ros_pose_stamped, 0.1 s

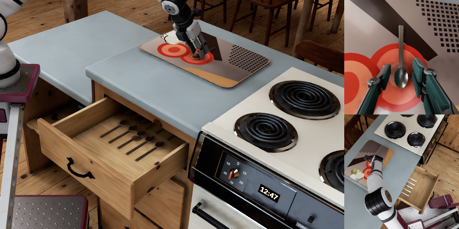R 441 -695 218, 27 -44 -86, -70 -70 14, 40. Camera -1039 -451 977, 81 -9 -58, -7 -100 6
pose: {position: {x: 0.4408, y: -0.6954, z: 0.2185}, orientation: {x: 0.897, y: -0.353, z: 0.212, w: 0.159}}
gripper: {position: 0.0398}

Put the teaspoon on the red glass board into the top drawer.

pose: {position: {x: 0.4408, y: -0.6950, z: 0.2155}, orientation: {x: 0.898, y: -0.354, z: 0.211, w: 0.158}}
